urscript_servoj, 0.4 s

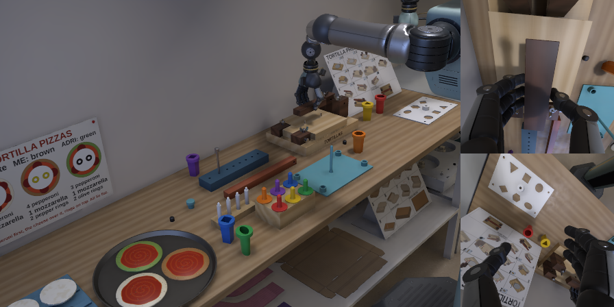R joints 136 57 -131 113 -81 21 9, 473 -354 320, 0 0 -100, -64 77 0, 90, tips 0 -54 145, 23 53 146, 0 53 146, -23 53 147. L joints 93 4 -112 56 -73 13 143, 645 52 149, 2 0 -100, -100 2 -2, 34, tips 0 27 144, 23 -25 147, 0 -25 147, -23 -25 146. Torso joints 868. Base. Camera -580 1503 949, 68 -56 -47, -66 -74 -8
servoj([2.3701, 0.9908, -2.2801, 1.9757, -1.4059, 0.3620, 0.1658]) # right
rq_move(73) # right
set_thumb([0.000, -0.054, 0.145]) # right
set_index([0.023, 0.053, 0.146]) # right
set_middle([0.000, 0.053, 0.146]) # right
set_ring([-0.023, 0.053, 0.147]) # right
servoj([1.6217, 0.0626, -1.9508, 0.9701, -1.2689, 0.2317, 2.4926]) # left
rq_move(186) # left
set_thumb([0.000, 0.027, 0.144]) # left
set_index([0.023, -0.025, 0.147]) # left
set_middle([0.000, -0.025, 0.147]) # left
set_ring([-0.023, -0.025, 0.146]) # left
set_torso([0.868])
set_base([0.000, 0.000, 0.0000])

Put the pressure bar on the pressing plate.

servoj([2.3686, 0.9892, -2.2789, 1.9782, -1.4040, 0.3615, 0.1702]) # right
set_middle([0.000, 0.054, 0.146]) # right
set_ring([-0.023, 0.052, 0.147]) # right
servoj([1.5718, -0.0327, -1.9921, 0.8390, -1.2299, 0.2547, 2.4764]) # left
rq_move(216) # left
set_thumb([0.000, 0.001, 0.134]) # left
set_index([0.023, -0.012, 0.143]) # left
set_middle([0.000, -0.011, 0.143]) # left
set_ring([-0.023, -0.012, 0.142]) # left
set_torso([0.870])
set_base([0.000, 0.000, -0.0002])
